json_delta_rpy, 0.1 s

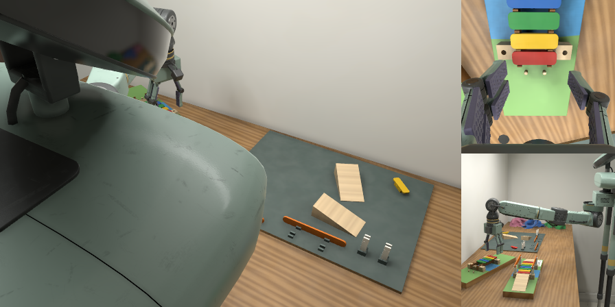R 786 385 96, 0 0 -100, 93 -38 0, 73. Base. Camera -31 -273 693, 71 38 -60, 49 -87 2

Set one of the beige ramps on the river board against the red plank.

{"arm": {"position": {"x": 1.7, "y": -19.3, "z": 3.4}, "rotation": {"roll": 0.1, "pitch": -0.1, "yaw": -0.5}, "grip": 0.63}}
